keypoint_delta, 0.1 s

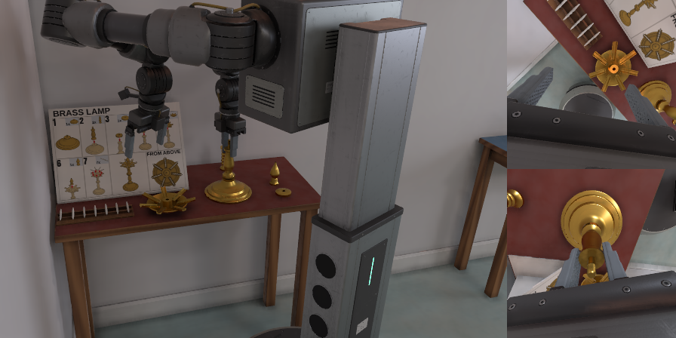R -53 642 1514, 0 100 0, 63 0 -78, 33. L -284 553 1314, -19 97 15, 57 -1 82, 110. Base. Camera 1496, 2 42 91, 100 -4 0

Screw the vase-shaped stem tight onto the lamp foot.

R499500499532500479470500522 L500500500 B500500500
